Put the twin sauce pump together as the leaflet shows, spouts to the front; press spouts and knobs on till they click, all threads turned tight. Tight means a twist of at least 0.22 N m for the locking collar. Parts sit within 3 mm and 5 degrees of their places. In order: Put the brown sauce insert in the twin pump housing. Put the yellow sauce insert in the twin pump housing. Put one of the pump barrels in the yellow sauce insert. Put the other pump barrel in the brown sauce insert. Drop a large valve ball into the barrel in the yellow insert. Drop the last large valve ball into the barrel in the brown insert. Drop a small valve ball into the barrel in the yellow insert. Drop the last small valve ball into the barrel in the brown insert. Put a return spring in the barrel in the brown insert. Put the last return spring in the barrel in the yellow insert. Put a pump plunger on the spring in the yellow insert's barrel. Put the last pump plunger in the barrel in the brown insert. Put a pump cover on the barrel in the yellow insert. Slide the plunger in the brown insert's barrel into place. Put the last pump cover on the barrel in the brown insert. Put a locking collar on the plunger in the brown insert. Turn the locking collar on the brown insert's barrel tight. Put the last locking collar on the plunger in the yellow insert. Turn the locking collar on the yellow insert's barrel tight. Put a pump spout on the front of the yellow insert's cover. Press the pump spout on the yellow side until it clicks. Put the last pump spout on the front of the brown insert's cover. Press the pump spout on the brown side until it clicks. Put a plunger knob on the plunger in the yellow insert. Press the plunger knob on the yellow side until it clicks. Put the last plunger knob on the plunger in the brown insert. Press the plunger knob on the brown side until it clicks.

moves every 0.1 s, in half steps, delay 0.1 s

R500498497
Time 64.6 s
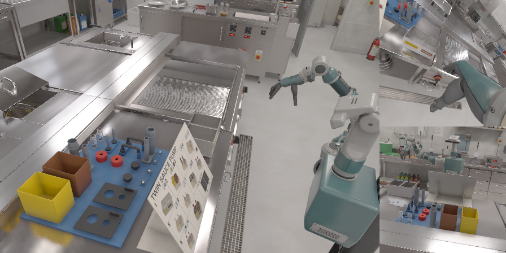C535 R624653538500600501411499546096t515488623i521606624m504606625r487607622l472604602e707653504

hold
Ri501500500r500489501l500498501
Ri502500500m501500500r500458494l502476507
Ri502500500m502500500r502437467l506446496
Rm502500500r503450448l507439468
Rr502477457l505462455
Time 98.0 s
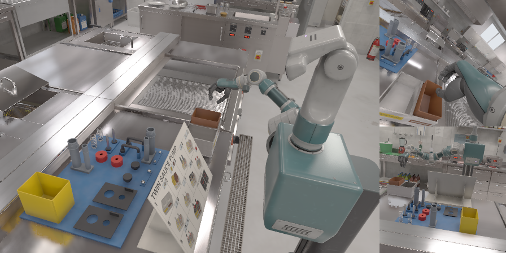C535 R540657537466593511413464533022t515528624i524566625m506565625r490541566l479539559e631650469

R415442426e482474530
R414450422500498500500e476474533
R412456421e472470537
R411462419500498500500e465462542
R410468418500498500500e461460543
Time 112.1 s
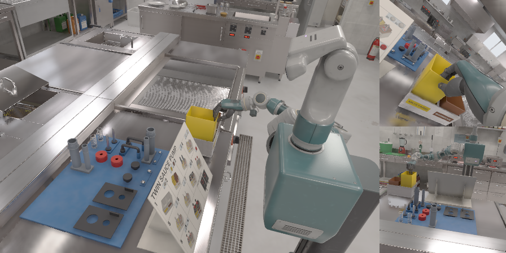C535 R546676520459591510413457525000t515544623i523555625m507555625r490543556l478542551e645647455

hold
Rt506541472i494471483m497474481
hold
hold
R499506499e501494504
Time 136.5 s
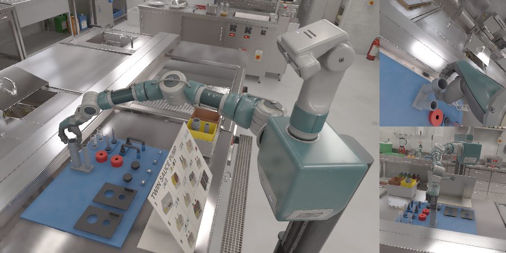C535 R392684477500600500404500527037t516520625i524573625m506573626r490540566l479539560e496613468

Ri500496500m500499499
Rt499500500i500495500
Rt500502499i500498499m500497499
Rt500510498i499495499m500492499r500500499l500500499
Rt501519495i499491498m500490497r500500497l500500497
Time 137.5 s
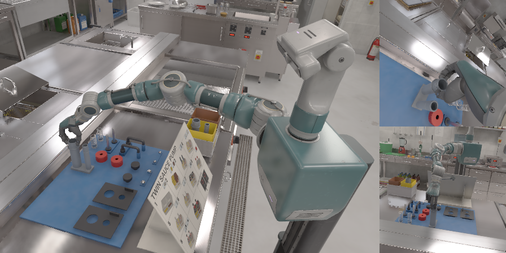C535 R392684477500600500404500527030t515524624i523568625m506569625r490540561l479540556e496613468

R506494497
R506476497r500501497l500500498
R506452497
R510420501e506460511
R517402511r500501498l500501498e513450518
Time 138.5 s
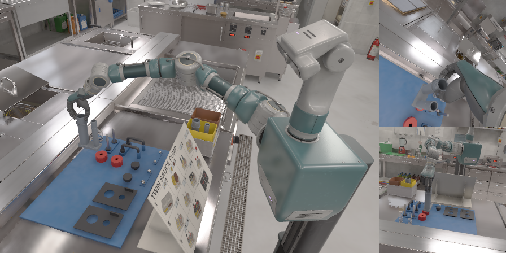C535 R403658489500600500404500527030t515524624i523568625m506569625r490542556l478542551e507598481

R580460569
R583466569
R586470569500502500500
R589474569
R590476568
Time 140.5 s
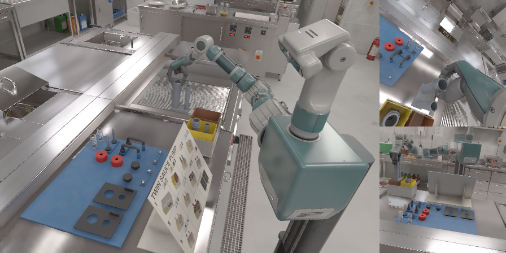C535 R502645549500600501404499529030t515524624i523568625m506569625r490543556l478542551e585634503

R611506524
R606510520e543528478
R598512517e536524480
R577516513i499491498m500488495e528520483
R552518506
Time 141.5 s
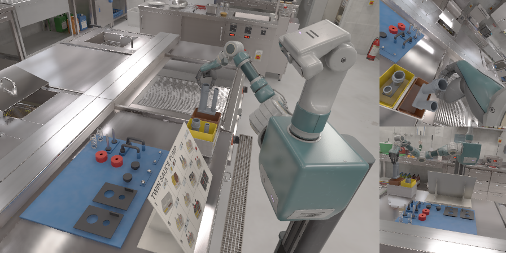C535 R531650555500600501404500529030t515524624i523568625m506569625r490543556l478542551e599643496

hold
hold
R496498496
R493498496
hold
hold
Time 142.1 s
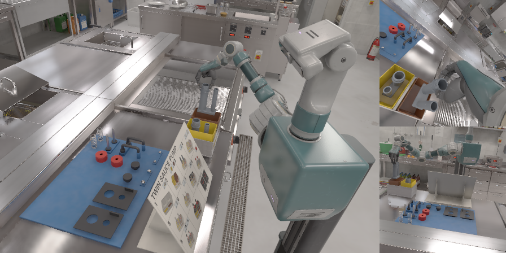C535 R531650555500600501404500529030t515524624i523568625m506569625r490543556l478542551e599643496

hold
R496504493499500499500
R493514490496500499500
R494536492
R499560496499500499500
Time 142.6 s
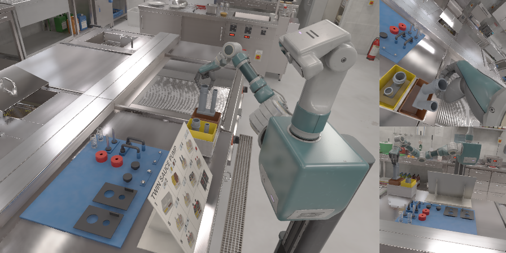C535 R530652554501600499404501529030t515524624i523568625m506569625r490543556l478542551e599643496

R501580496e507532482
R500588497e504538479
R500584497e503534480
R501572499e503526483
R500552497
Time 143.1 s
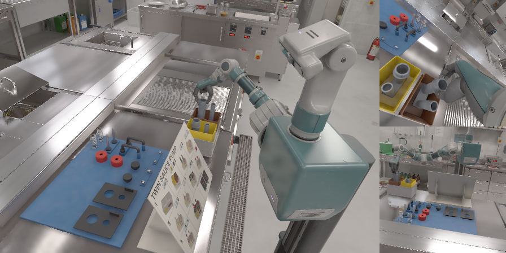C535 R530675554501600498404501529030t515524624i523568625m506569625r490543556l478542551e602652490

R500538497
R500524497
R500516497
R500506497
R500502497
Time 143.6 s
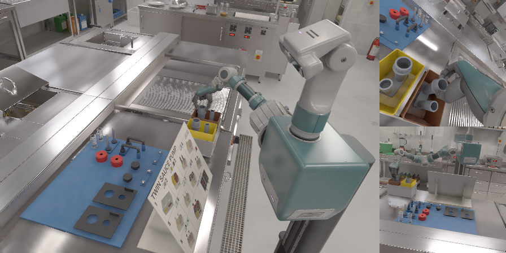C535 R530681554501600499404501529030t515524624i523568625m506569625r490543556l478542551e602654489

hold
hold
hold
R497504497
R497512497t501517496i499493499m500491497
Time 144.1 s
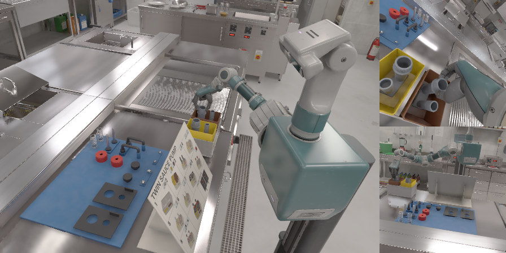C535 R530682554501600499404501529030t515524624i523568625m506569625r490543556l478542551e602654488

R499512496t500506499i500498500m500497499
Rt500499500i500501500m500501500
Rt500499500i500501500m500501500
Rt500498500i500502500m500502500
Rt500498500i500502500m500502500
Rt500495500i500506500m500505500r500499501l500499501
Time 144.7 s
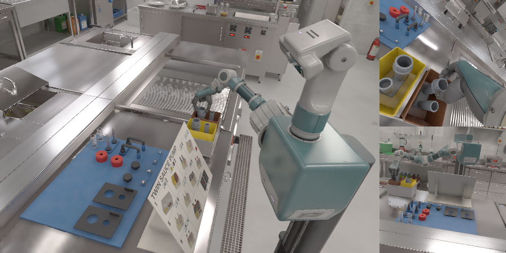C535 R529684553501600499404501529035t515521625i524570626m506572625r490543556l478542551e602655488

Rt500495500i500506500m500506500r500499502
Ri500505500m500504500r500498506l501498505
Rr500499504l501499504
Rr501498504l501499506
Rr500499505
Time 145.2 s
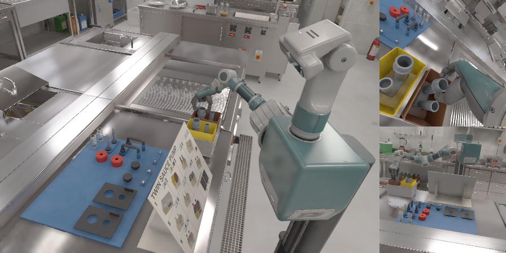C535 R529684553501600499404501529046t515516625i524577626m506577625r490541561l478540555e602655488

Rl501499504
Rl500500502
Rr500500502l500500501
R499496499
R499480499
R499458496t500503500i500497500m500497500
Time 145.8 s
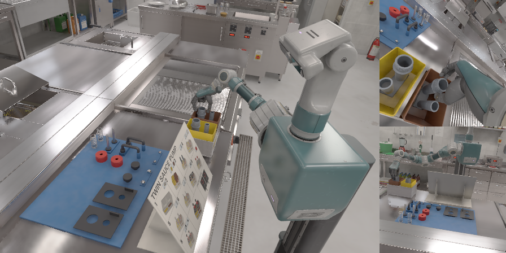C535 R529684554501600499404501529046t515516625i524577626m506577625r490540566l478539560e602655488

R499436496t500505500i500494500m500495500e490482516
R499424496t500505500
R497430497t500505500i500494500m500495500
R497446497t500505500i500495500m500495500
R500468497t500505500m500495500
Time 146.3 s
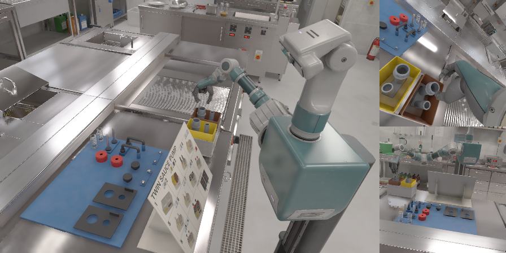C535 R529669553501600499404501529035t515521625i524571626m506572625r490540566l478539560e601650492

R500486497t500502500m500499500
Rt501509498i500495499m500496499r500501498l501500499
Rt500501500i500500499m500499500r500501500l501500500
Ri500501500
Rr500500501
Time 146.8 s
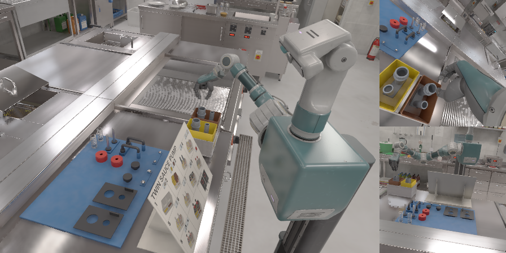C535 R530665554501600499404501529021t515529624i524565625m506566625r490540565l479539559e601648493

hold
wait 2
B498497502
B495492506
B491484512
B487477517
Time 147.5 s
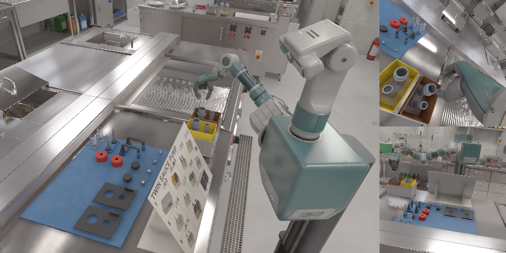C535 R529665554501600499404501528026t515526625i524567625m506567625r490540566l479539560e601648496

B484471521
B481466525
B479462529
B477459532
R500498497 B476456534
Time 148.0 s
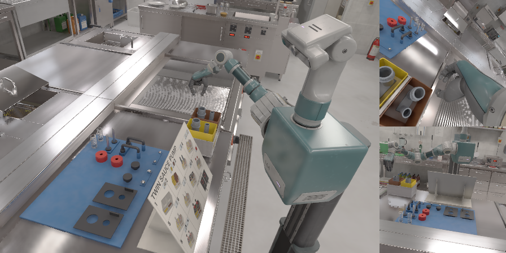C535 R522665565501600499402501521026t515526625i524567625m506567625r490540566l479539560e599648511

B475454535
B475453535
B475453535
B475454534
B476456533
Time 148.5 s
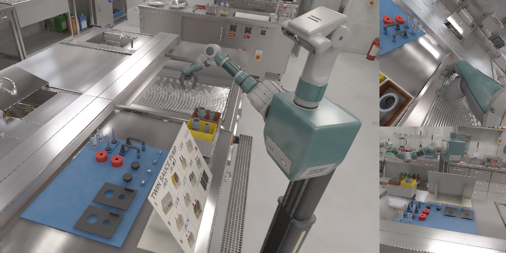C535 R510665581501600499400501509026t515526625i524567625m506567625r490540566l479539560e593648536

B477460531
B480464528
B482469524
B486474520
B489480516
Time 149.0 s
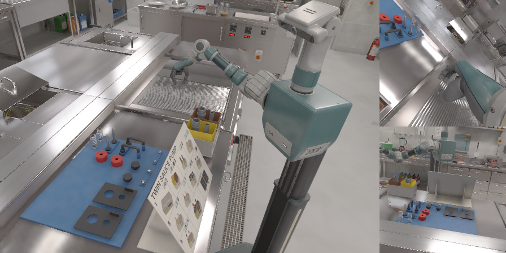C535 R499665593501600499400501498026t515526625i524567625m506567625r490540566l479539560e586648557

B492486511
B495493505
hold
hold
hold
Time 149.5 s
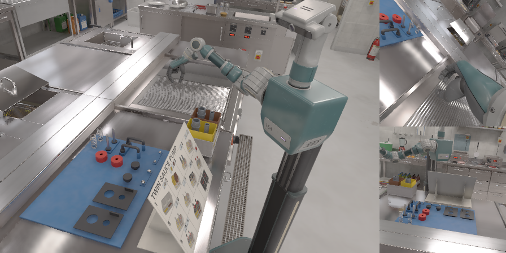C535 R495665596502600499400501495026t515526625i524567625m506567625r490540566l479539560e583648563

hold
hold
hold
hold
hold
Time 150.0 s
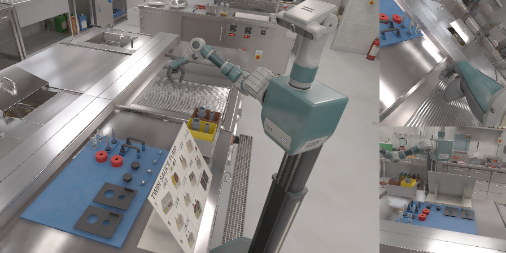C535 R495665596502600499400502495026t515526625i524567625m506567625r490540566l479539560e583648563

R498478493
R498456487500496500500
R492434468500490500500
R491424446500484500500
R485426424500478500500e472480509
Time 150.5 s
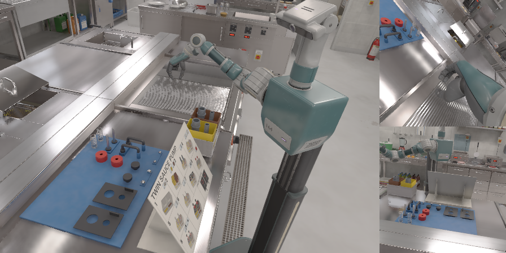C535 R494658594501600499400501492026t515526625i524567625m506567625r490540566l479539560e581645565

R483436408500472500500e468486508
R480450400500470500500e469488506
R480462394500468500500e470488505
R478472390499466499500e469488503
R478478390497466500500e469486503
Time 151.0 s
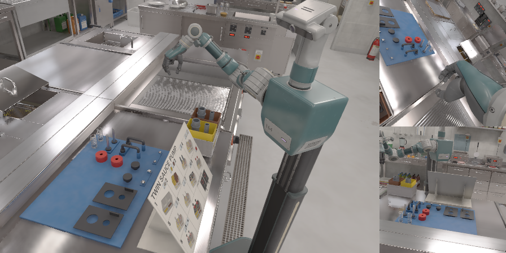C535 R490643572501600500405501469026t515526625i524567625m506567625r490540566l479539560e575641566

R478484390499466501500e469486503
R480490389499466501500e468486502
R481496387500466500500e465484502
R480502389500466500500e462480502
R480508389499464501500e462478502
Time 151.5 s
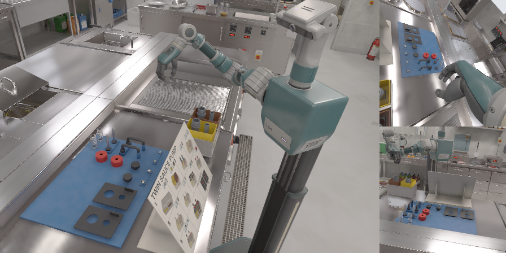C535 R484639544501600501419501442026t515526625i524567625m506567625r490540566l479539560e567637567

R480512389497464500500e462474502
R481518390497466500500e460470501
R480522391499468501500e455466498
R481528393499468501500e453462497
R481532393499466501500e448456494
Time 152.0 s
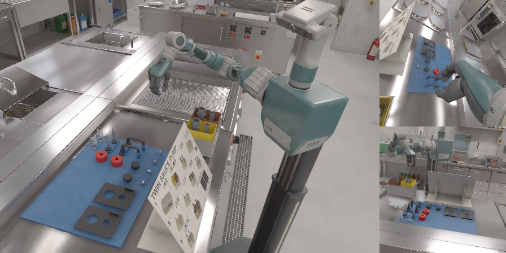C535 R479643516501600500440501420026t515526625i524567625m506567625r490540566l479539560e556630567

R481538396499466501500e443452490
R481544398499468501500
R483548403499470501500
R483554406499470501500
R483562408499472501500
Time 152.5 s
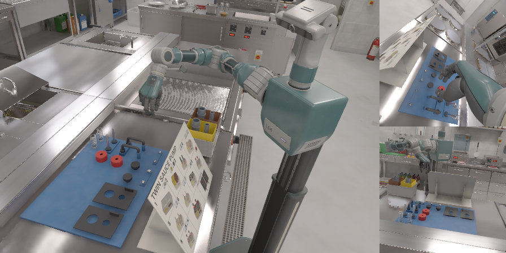C535 R474653490500600500465501406026t515526625i524567625m506567625r490540566l479539560e541616564

R484570413499474501500
R487576418499476501500e426470450
R487582424499476501500e427492446
R490590432499478501500
R491594441499482501500
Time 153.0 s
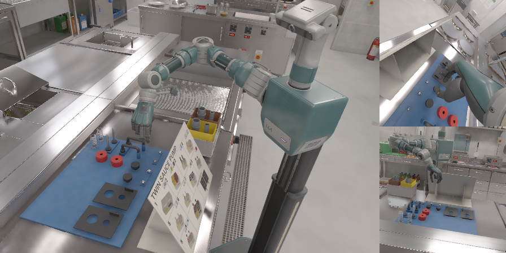C535 R469670469501600501488501401026t515526625i524567625m506567625r490540566l479539560e521606552

R494600452499486501500
R497602460499488501500
R500602472499490501500e460532453
R500596480499494501500
R500580489
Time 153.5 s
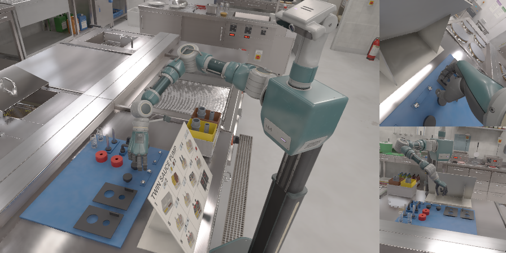C535 R467696457501600500501500400026t515526625i524567625m506567625r490540566l479539560e508611538

R503560494
R503532497
hold
hold
R504498499
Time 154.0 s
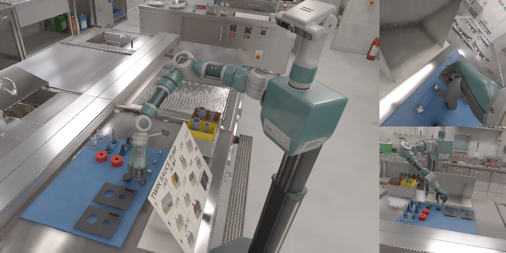C535 R466709455500600500502500400026t515526625i524567625m506567625r490540566l479539560e505617533

hold
hold
R503498500500498500500
hold
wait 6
R504516504501502501500
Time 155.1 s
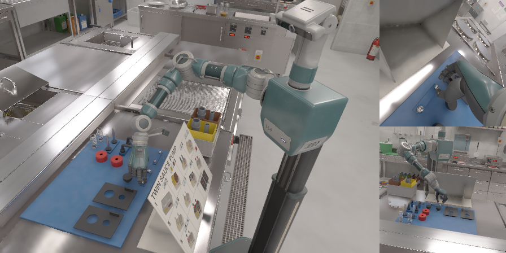C535 R466709456500600500503500400026t515526625i524567625m506567625r490540566l479539560e505617533

R504532507500502503500
R504538507
R501528501
R501516499
hold
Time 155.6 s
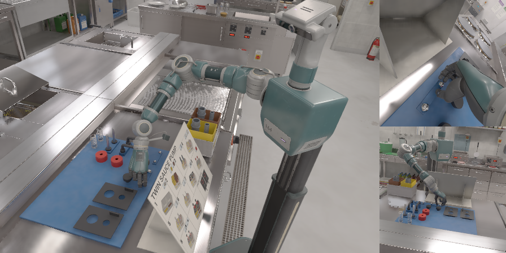C535 R466716457499600500502500400026t515526625i524567625m506567625r490540566l479539560e505621533

hold
Rt500504500i500497500m500497500
Rt500507500i500495500m500495500
Ri500495500
Rt500507499i500494500m500495500
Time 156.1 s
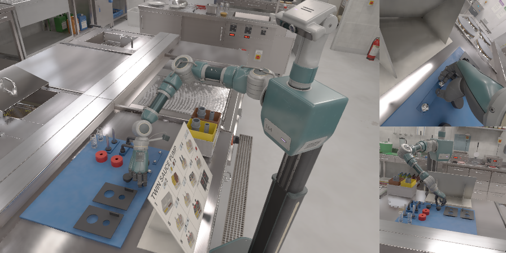C535 R466716457499600500502500400021t515528625i524564626m506563625r490540566l479539560e505621532

Rt500507499i500495500m501500500
Ri500494500
Rt500501499i500498499m500498499
Rt500504499i499497499m500496499r500500498l500500499
Ri499497498r500500497l500500497
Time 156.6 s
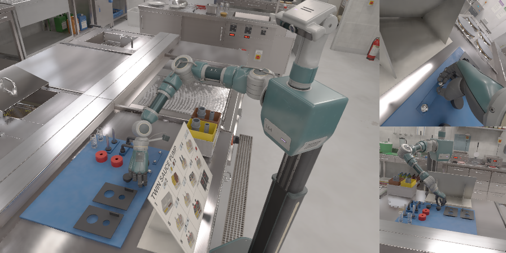C535 R466716457499600500502500400014t515532624i524560626m506562625r490540566l479539559e505621532

R506500500m500498500
Rt501504499r500500497l500500497
hold
hold
R503480500m500497499r500501499l500501499e500484503
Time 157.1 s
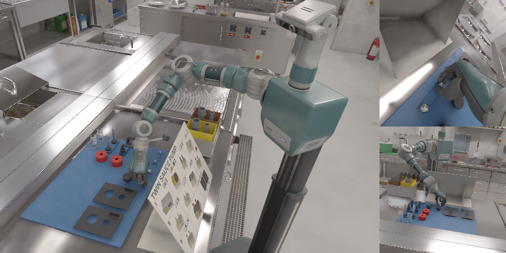C535 R466716457499600500502500400013t515532624i524559625m506562626r490540562l479539556e505621532

R504456501
R503424506
R506408517500498500500
R505400535500494500500
R509404551501492499500
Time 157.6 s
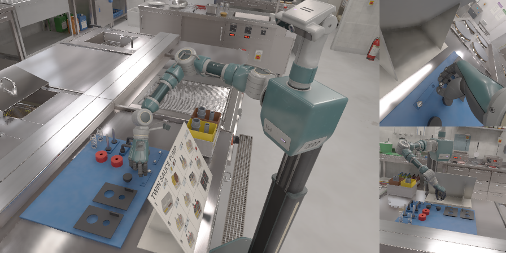C535 R467701459499600499503499400013t515532624i524559625m507561626r490541561l478540555e507614537

R512414565501490499500
R515422576501488499500e555484553
R523434586500486500500e559492551
R528442589500484500500
R538452590501484499500
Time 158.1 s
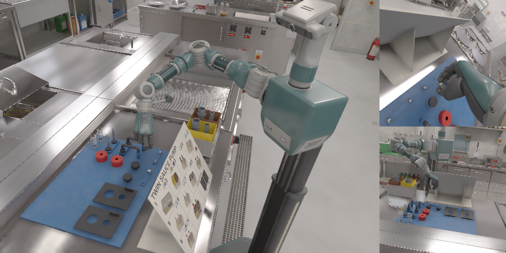C535 R470681478499600499513500401013t515532624i524559625m507561626r490541561l478540555e521610552

R542456591501484499500
R551462591501482499500
R559468588501482499500
R566474584501482499500e578524534
R573480579501482499500e580532530
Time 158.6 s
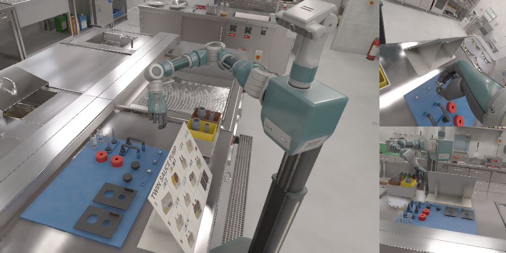C535 R483671501499600500527500404013t515532624i524559625m507561626r490541561l478540555e539613563

R582486574501480499500
R587492568500480497500
R593498562500482497500
R596502556501482499500
R597508547501484499500e591520507
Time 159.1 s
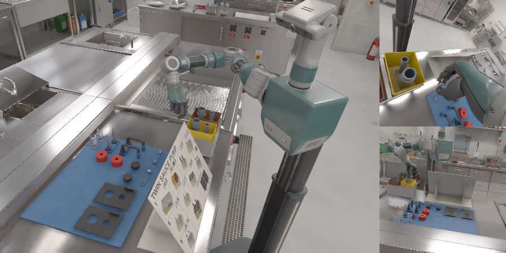C535 R506670520499600499544500410013t515532624i524559625m507561626r490541561l478540555e566620571

R591514538501484499500e585522501
R571520527501488499500
R548524516501492499500
R524518507
R510508501t499504499i500499500r500500499
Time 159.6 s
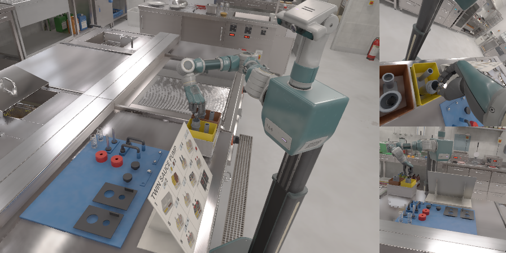C535 R522674527499600500552500415013t515532624i524559625m507561626r490541561l478540555e581624571

hold
R500500497
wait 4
R500500497
R499500496
hold
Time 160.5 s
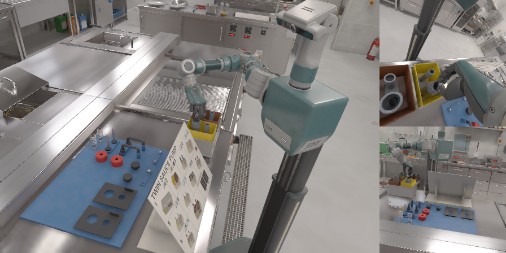C535 R522675527500600500552500415013t515532624i524560625m507561626r490541560l478540555e582623571

hold
hold
R500508497
R499518496
R500520497
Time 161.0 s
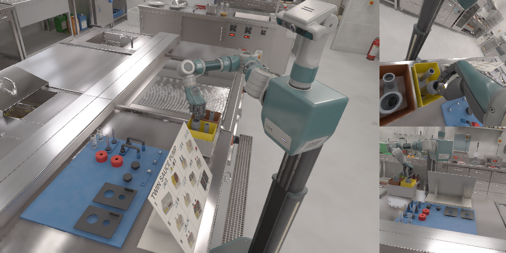C535 R522676527500600500552500414013t515532624i524560625m507561626r490541560l478540555e581623571

R500514497t500503499m500498499
R500506497t500501500i500499500m500499500
Rt500499500i500501500m500501500
Rt500499500i500502500
Rt500498500i500503500m500502500
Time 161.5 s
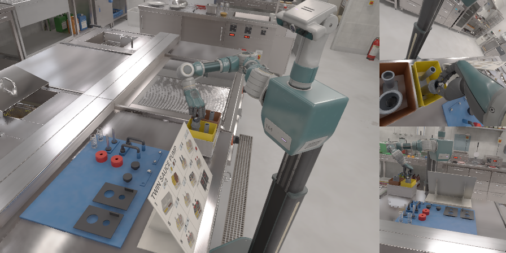C535 R521678527500600500552500415015t515531625i524560625m507562626r490541560l478540555e581623571

Rt500497500i500504500m500503500
Rt500495500i500506500m500506500r500500502l500500502
Rm500504500l500499503
Rl501498503
Rr500500502l501499503
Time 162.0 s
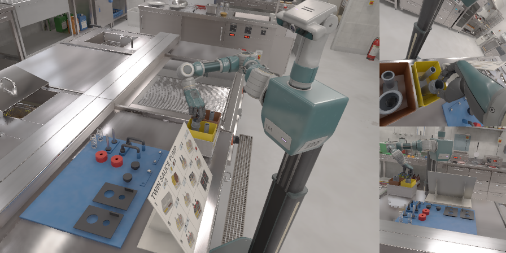C535 R521678527500600500552500415026t515526624i524567625m507567626r490541562l478540557e581623571

Rm500500499l500500502
Rr500500502
Rr500500502
hold
Rr500499501
R500496497
R494480497
R482466493
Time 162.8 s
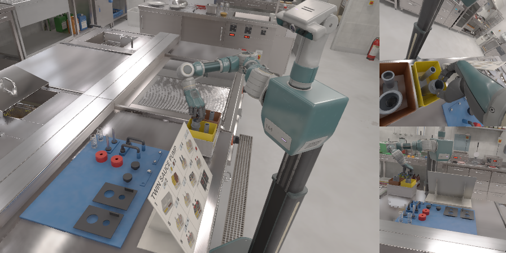C535 R521678527500600500552500414027t515526624i524567625m507567625r490540566l478539560e581623571

R449462487500504500500e451496502
R416470477500508500500e415496499
R396482469500510500500
R393492458500510500500
R399502446500510500500
